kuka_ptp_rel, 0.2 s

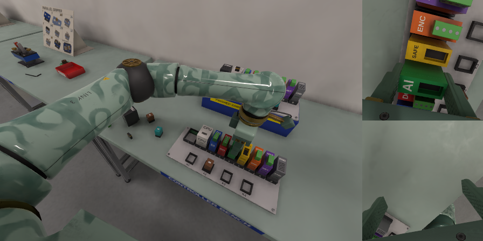R joints 124 73 -97 92 149 -136 115, 452 -469 251, 0 0 -100, -70 -71 0, 110. L joints 95 4 -91 81 121 -107 13, 478 -39 81, -1 1 -100, -99 15 1, 56. Torso joints 296. Base. Head 22 47. Camera 157 29 482, 64 26 -73, 37 -93 0

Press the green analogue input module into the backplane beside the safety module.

L: PTP_REL {A1 -0.10, A2 -0.05, A3 -0.03, A4 -0.02, A5 -0.13, A6 0.07, A7 -0.01}
L: GRIP(45.4)
